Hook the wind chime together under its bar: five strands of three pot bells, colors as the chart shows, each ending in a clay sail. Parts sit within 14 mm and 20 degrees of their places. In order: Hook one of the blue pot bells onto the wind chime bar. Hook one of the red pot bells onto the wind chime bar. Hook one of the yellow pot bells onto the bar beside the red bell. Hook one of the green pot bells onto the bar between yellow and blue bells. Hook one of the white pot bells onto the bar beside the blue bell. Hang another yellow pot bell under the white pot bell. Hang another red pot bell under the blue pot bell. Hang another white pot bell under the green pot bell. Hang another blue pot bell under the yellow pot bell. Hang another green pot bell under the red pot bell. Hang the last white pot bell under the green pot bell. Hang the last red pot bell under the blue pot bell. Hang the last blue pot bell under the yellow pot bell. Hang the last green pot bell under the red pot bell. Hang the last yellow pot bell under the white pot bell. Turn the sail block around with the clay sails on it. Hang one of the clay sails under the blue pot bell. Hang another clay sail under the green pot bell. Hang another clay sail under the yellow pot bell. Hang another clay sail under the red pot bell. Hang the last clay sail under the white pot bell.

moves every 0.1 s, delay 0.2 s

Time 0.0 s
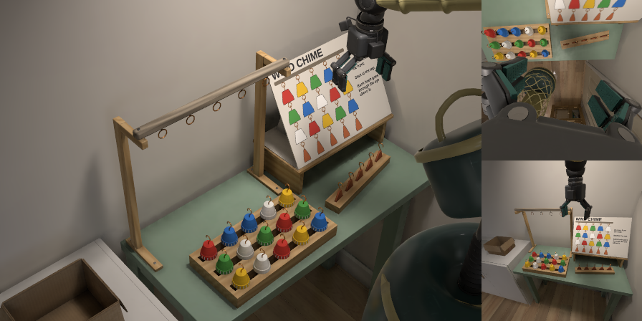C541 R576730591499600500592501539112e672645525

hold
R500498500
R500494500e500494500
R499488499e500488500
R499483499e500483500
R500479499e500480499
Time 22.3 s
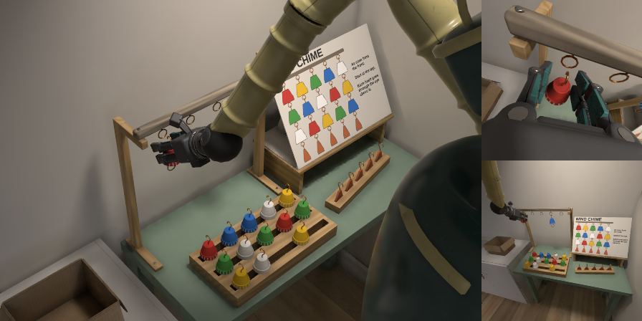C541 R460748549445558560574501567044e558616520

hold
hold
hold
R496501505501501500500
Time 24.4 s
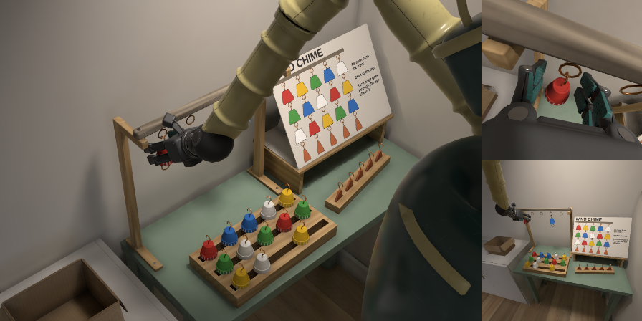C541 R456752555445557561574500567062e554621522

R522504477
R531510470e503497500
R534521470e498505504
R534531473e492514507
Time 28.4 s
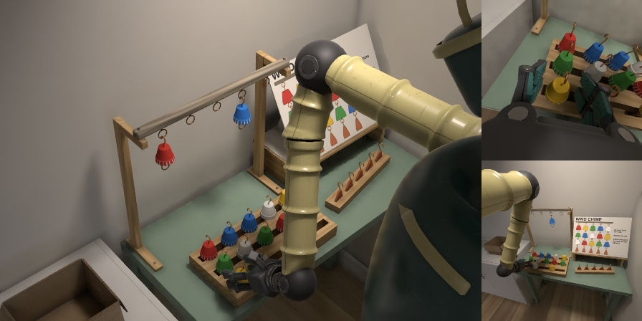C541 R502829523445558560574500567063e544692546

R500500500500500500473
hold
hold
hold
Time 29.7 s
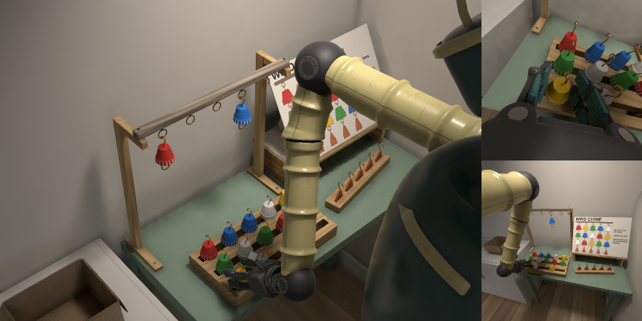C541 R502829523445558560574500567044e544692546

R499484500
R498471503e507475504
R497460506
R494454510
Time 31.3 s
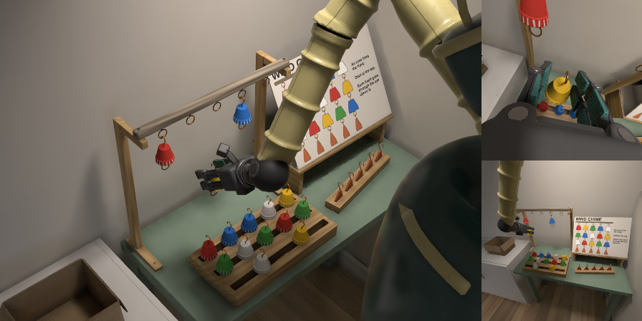C541 R482762553445558560574500567044e571630545

R482466523e511480491
R486475517501500500500
R491486510
R496494504
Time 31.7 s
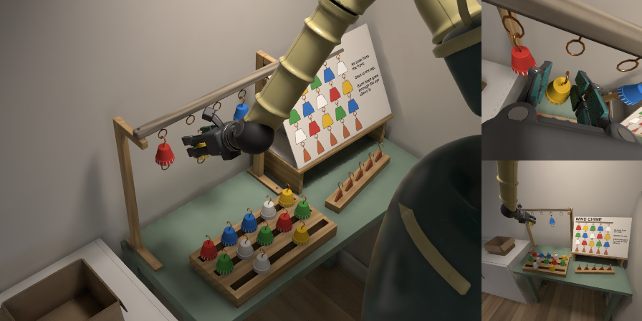C541 R476750562445558561574500567044e576620541

R498498501
hold
R500500500
hold
R498500504
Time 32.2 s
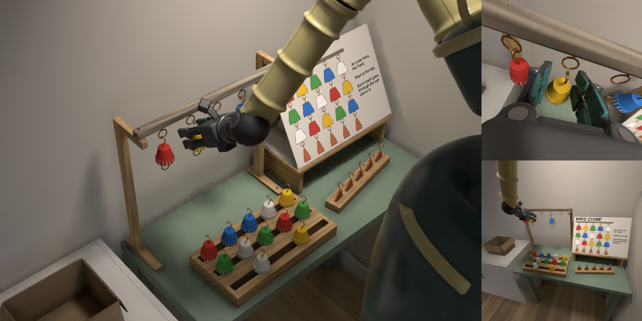C541 R475749563445557561574500567044e576619541

R495501509
R493501510
R493500508
R494500506
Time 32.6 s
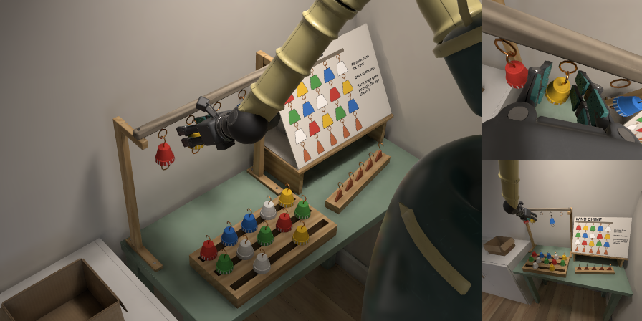C541 R473749566445558561574500567044e576621541

R496502504
R498505502
R500507500
R500507500
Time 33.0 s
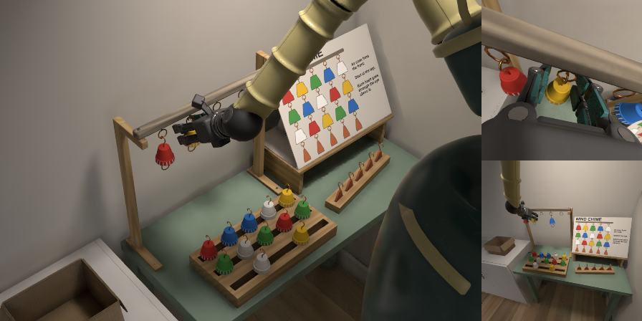C541 R471751568445557561574500567044e574622542

R500505500500500500518
hold
hold
hold
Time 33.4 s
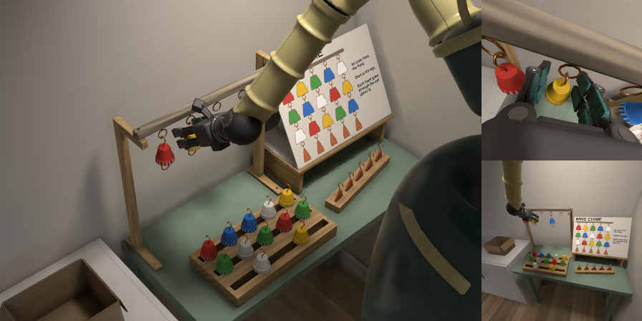C541 R471752568445557561574500567063e573624543

R500500500
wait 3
R505501494
R511502487
R521504477e506498502
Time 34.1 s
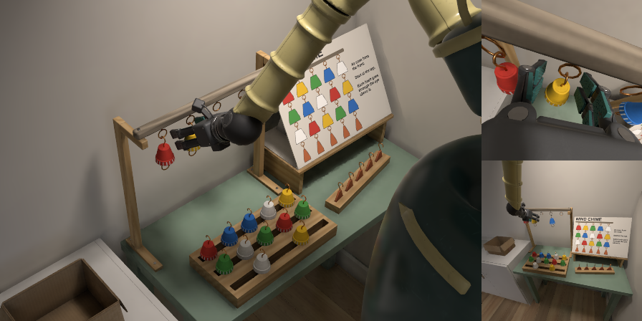C541 R472753567445558561574500567063e574624543

R530507470e507499504
R535515471e505504507
R536524477e502512511
R535534486e500523517
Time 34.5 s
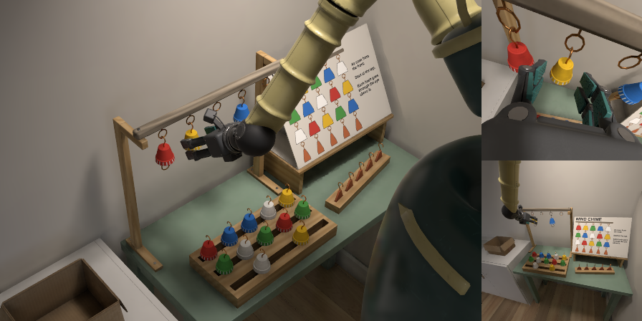C541 R482755557445557561574500567063e576623544

R534540493
R534542497
R534543498
R533542498
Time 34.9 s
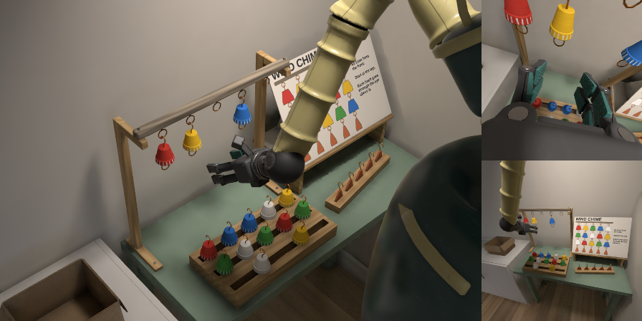C541 R497771552445558561574500567063e576635553

R532542498e502540522
R532542499
R533543499
R532541498
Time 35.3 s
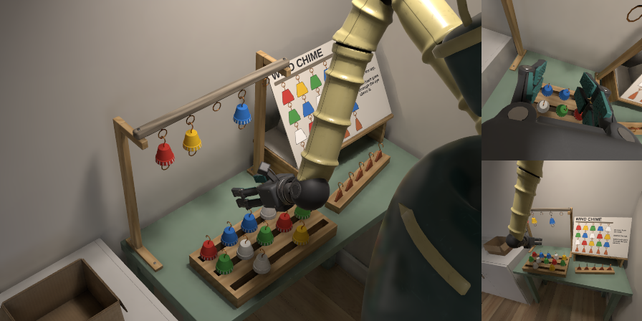C541 R514792551445557561574500567063e576653562

R529537498
R521527498
R514517499
R506508499
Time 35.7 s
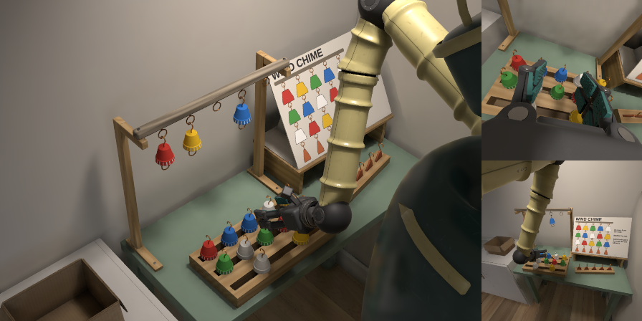C541 R525807550445557561574500567063e577669567

R501502500500500500500
R500499500
hold
R500501500
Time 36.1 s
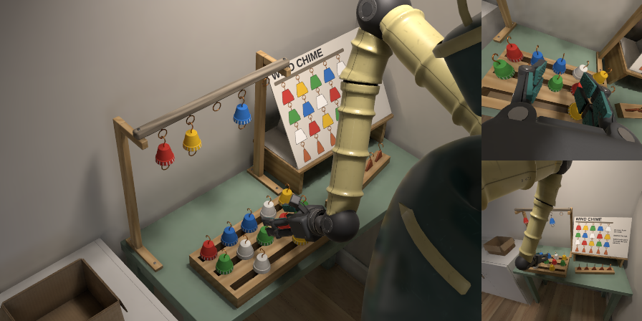C541 R527810550445557561574500567063e577671568

R497505502
R494512505
R489523511e499519504
R485531514e496526503
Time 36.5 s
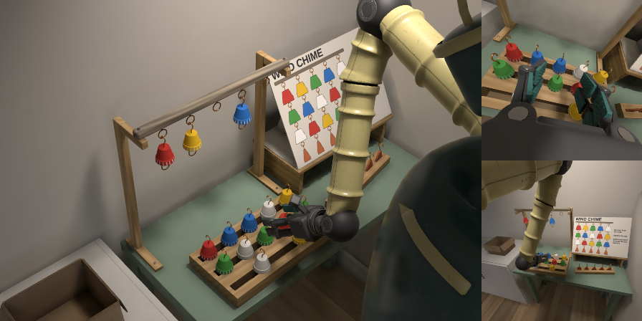C541 R526812552445557561574500567063e576673568

R485531515
R488527512
R491519508
R494512505
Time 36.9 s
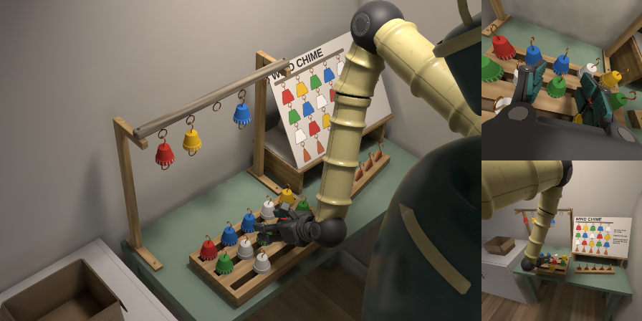C541 R521824557445557561574500567063e574684568

R497507503
R499504502
hold
hold
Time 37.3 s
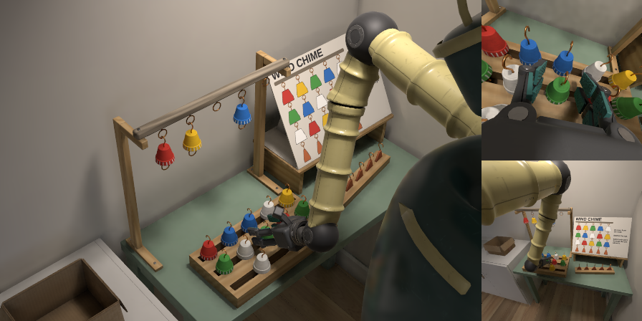C541 R518829560445557561574500567063e573687568

R499500499499499500473
hold
R500499500500500500500
hold
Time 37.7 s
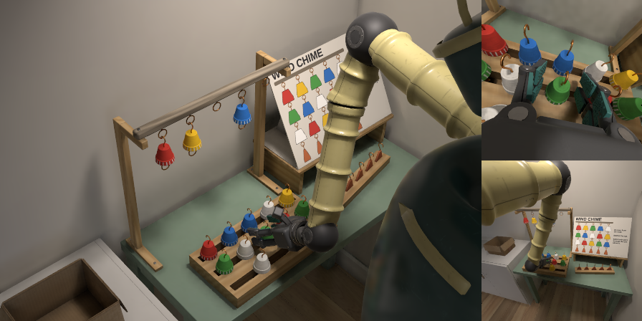C541 R518830560445558560574500568045e573687568

hold
R500500500
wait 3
R499492500
R498483501
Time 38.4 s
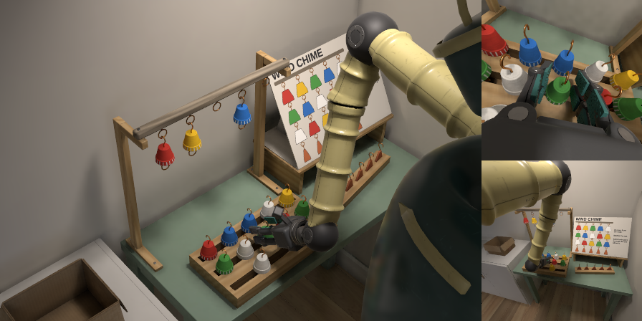C541 R518829560445558560574500567045e573687568

R496470503
R494458504e508460498
R491451505e509452495
R487449507e509450492
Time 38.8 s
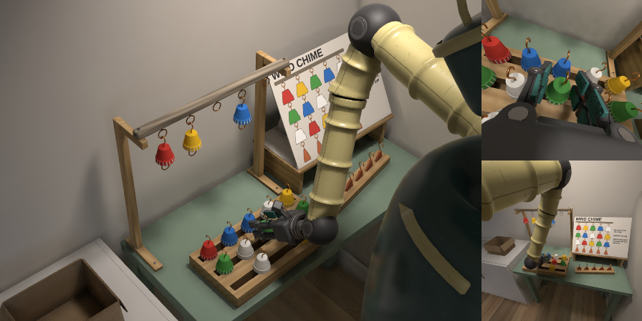C541 R517817561445558560574500567045e575675568

R483450508e508451489
R481451508e507452487
R480452509e507454485
R479452510e507456483
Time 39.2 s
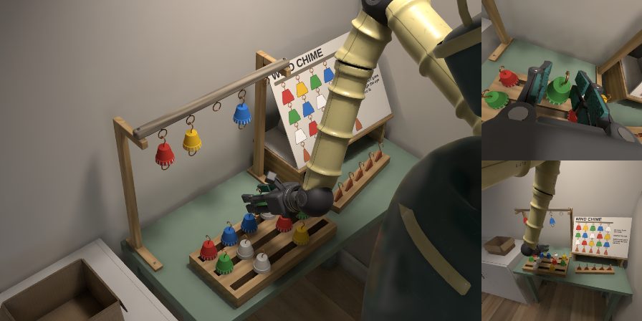C541 R511797564445558560574500567045e579653563

R478452510e508457482
R479452510500501500500e507459480
R479452511e508460479
R479452513e508462478
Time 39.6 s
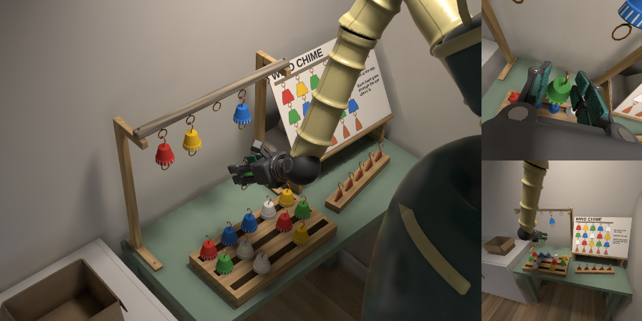C541 R501773569445558560574501567045e582634555

R481455514e509466479
R483459514e508471481
R487470512e506480486
R492481508e503488491
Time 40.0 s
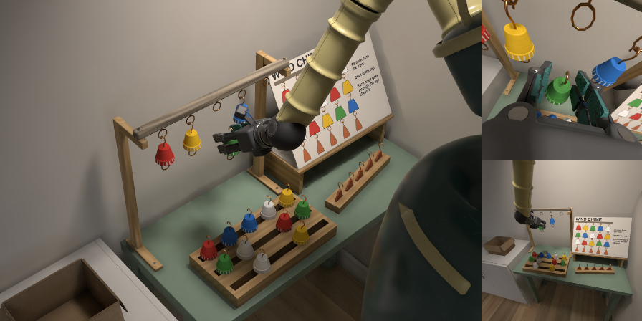C541 R493754575445558560574501567045e586618546

R497492504501500500500e501495496
R499497501e500499499
hold
hold
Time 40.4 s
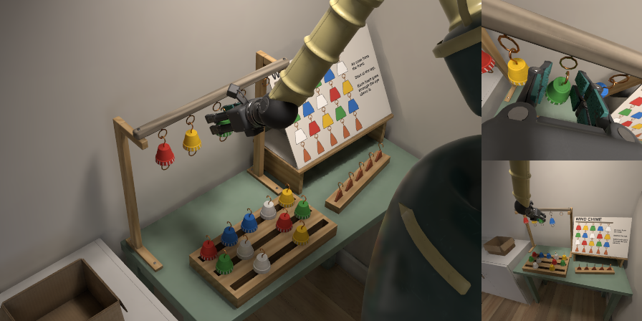C541 R491749577445558561574500567045e587615543

R497501503
R493501506
R491501508500500499500
R492501508
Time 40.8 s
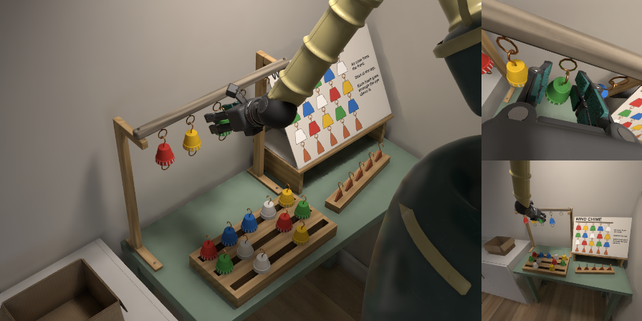C541 R489749578445557561574500567045e586616544

R495501506
R497502504
R498505502
R499507500
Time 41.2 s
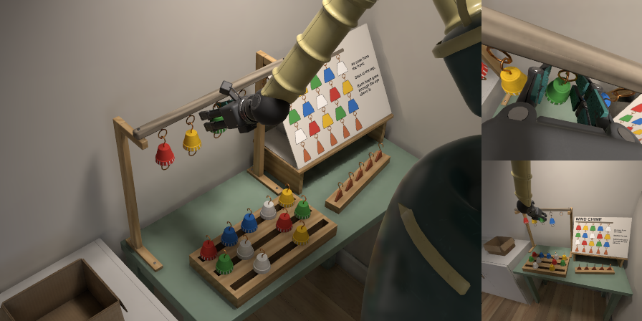C541 R486750581446558561574500567045e584617543

R500506500
R500504500500500500518
R501503499
R501501499
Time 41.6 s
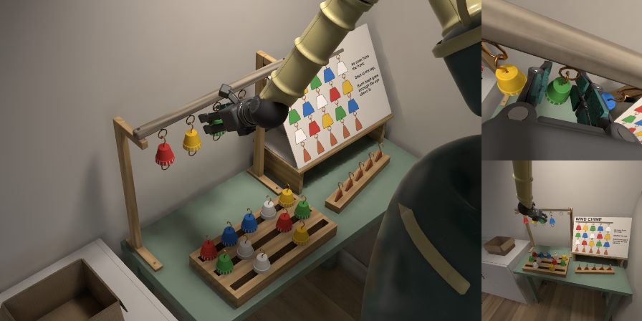C541 R486752582446558561574500567048e583619545

hold
hold
hold
hold
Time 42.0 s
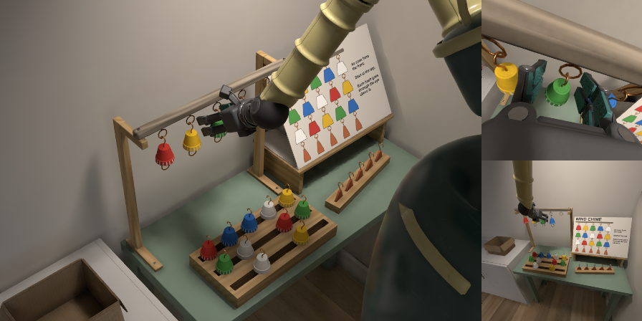C541 R486753581446558561574500567063e583619545

R505500494
R511501487e507498503
R520504476
R528510468
R528520464
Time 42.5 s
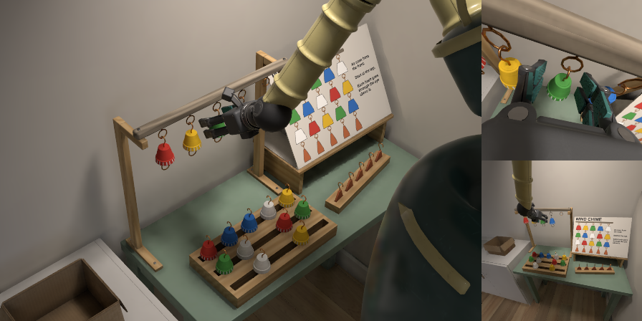C541 R491754576446558561574500567063e585618546

R525529464
R522537466
R520540468e483534515
R520540468e481538515
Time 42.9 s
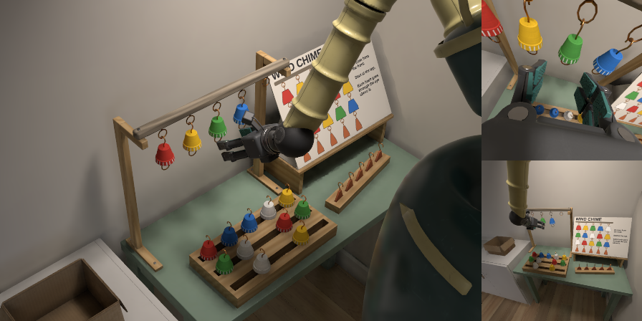C541 R502763562446558561574500567063e582625549

R521540469e477540511
R520540468
R520541468
R520540468
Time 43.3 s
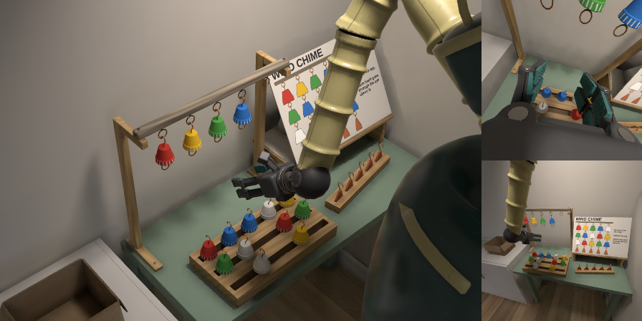C541 R511781548446558561574499567063e572642554

R520540469500499501500
R520539470
R518536472500500500500
R513526479e487537500
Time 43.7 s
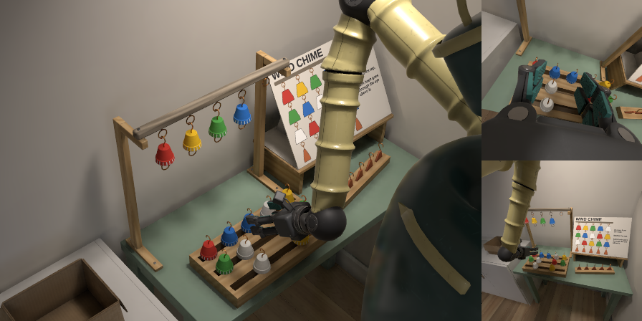C541 R520799534445557560574500567063e561664556

R508516486
R504507493
R501502498
hold
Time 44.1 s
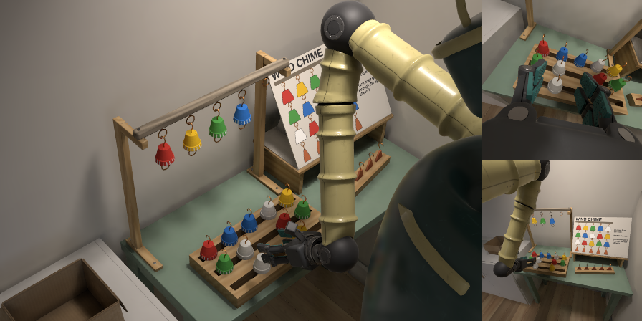C541 R524809526445557561574500567063e557676556

R500500500
R500501501
R498505503
R495512505
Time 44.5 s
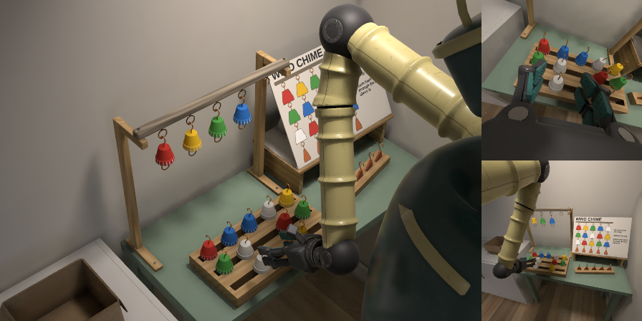C541 R524810526445558561574500567063e557676556

R490523510
R485532516
R485532516499500500500
R488527513
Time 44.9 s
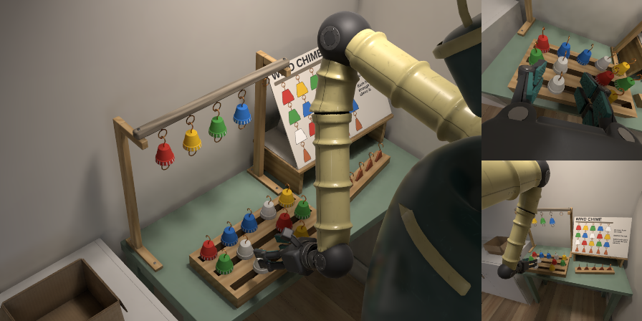C541 R520819530445557561574500567063e555683556

R492519508
R495512505
R497507503
R498504502
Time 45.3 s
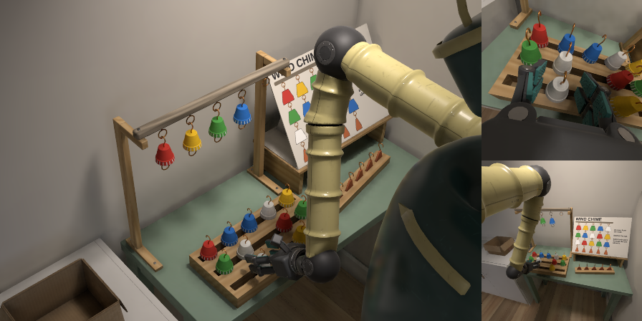C541 R516829535445558560574500567063e555690556

hold
hold
R500500499500500500473
hold
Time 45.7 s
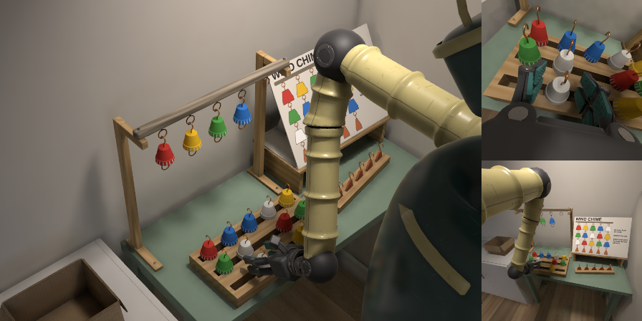C541 R516830536445558560574500567063e555691556

hold
hold
R500499500
hold
hold
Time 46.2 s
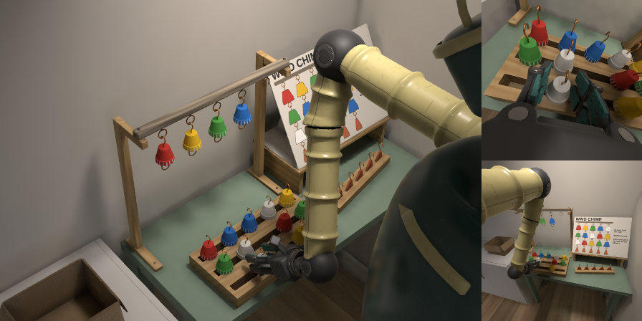C541 R516830536445558560574500567045e555691556

hold
R499493500e503495502
R500484501
R501471505
R501460509
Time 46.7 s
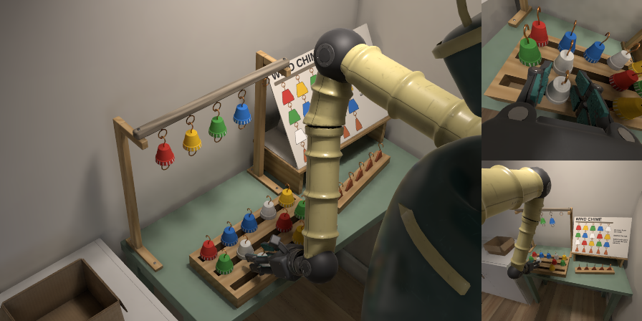C541 R515828536445558560574500567045e556687557

R502454516
R503454522
R504457528e529452506
R504460533e533454506
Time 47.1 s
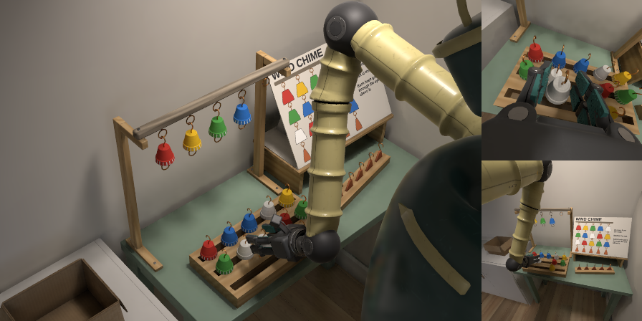C541 R516810541445558560574500567045e563666558

R504462537e534455504
R505464537e534457502
R506464538e535460500
R506464538e535462498
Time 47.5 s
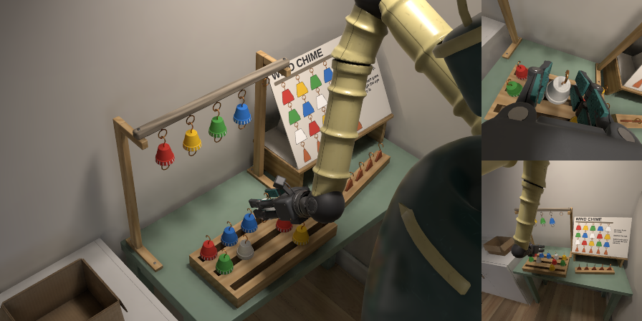C541 R519790558445558560574501567045e578646560

R505465539e534464496
R505465539501501500500e534466495
R505464539e533469494
R503464539e532470493
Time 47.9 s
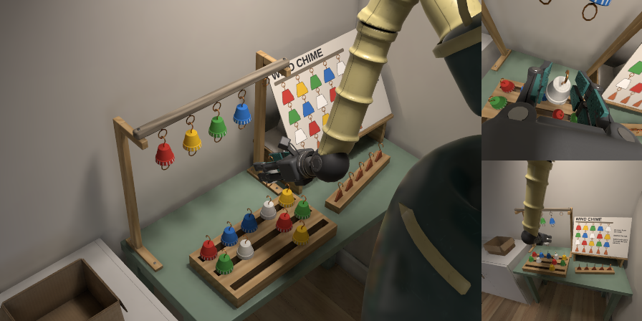C541 R522775575445558560574500567045e593630558

R502465539e528473491
R499466538e524476490
R496467538e520479490
R495471534e514484491
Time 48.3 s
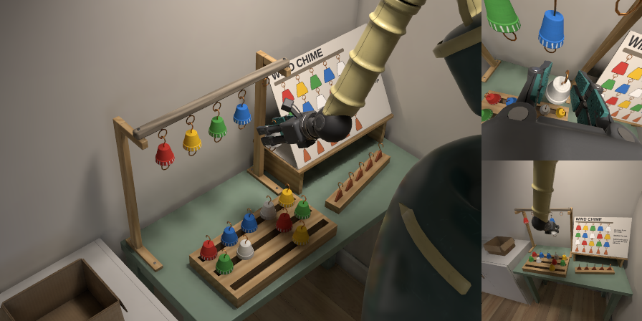C541 R523761590445557561574500567045e606618554

R496478525e509489493
R498486516e505493496
R499494507e502497498
Re500499500
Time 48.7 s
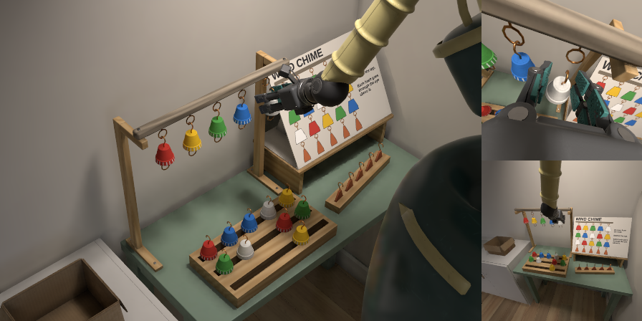C541 R521750603445558561574501567045e611613551

R500500500
hold
R499500500500500499500
R496500502
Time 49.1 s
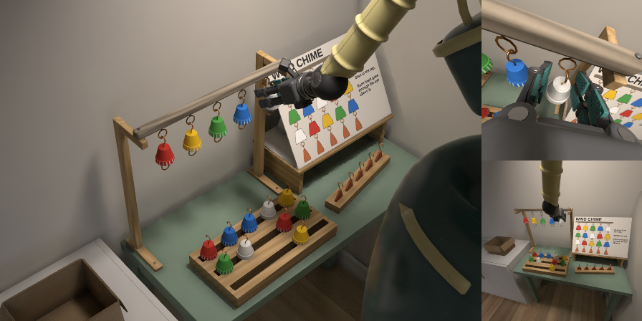C541 R521749605445557561574500567045e611613551

R493501505
R492501507
R492501507
R494501506
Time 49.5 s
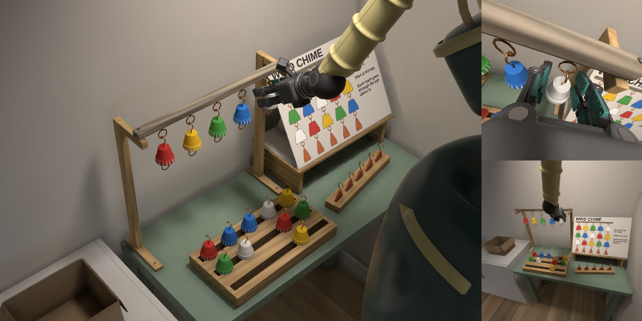C541 R519749606446558561574500567045e608613551

R496502504
R498504501
R500506500
R500507500
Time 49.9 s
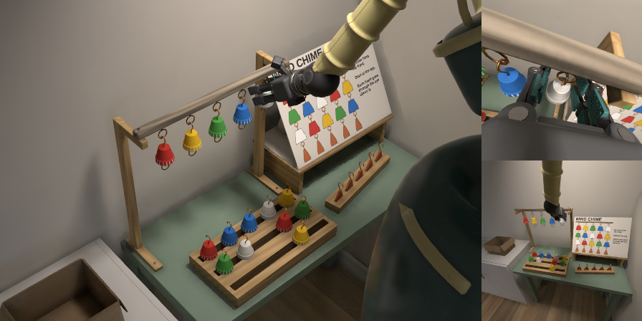C541 R517751609446558561574500567045e606615552

R500505500500500500518
R500502499
R500500499
hold
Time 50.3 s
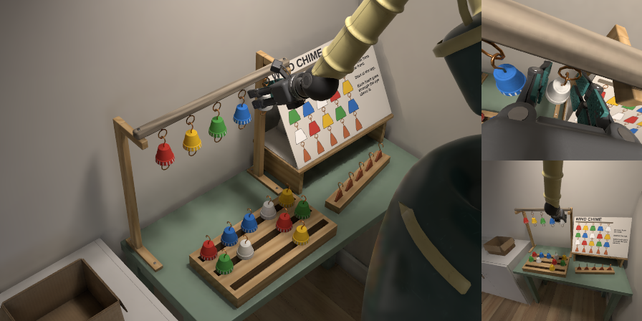C541 R517753609446558561575500567063e606617553

hold
hold
hold
R505500494
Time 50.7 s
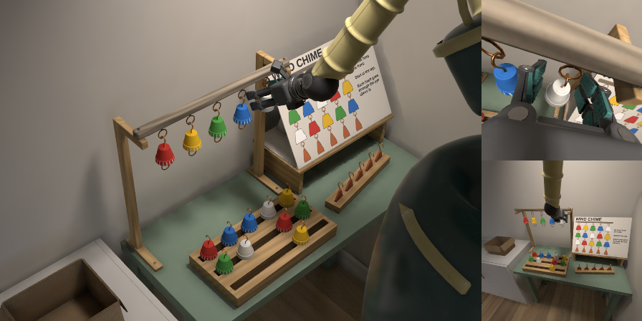C541 R517753609446558561574500567063e606617553

R511500486e510498501
R520504476
R527510467
R528520463
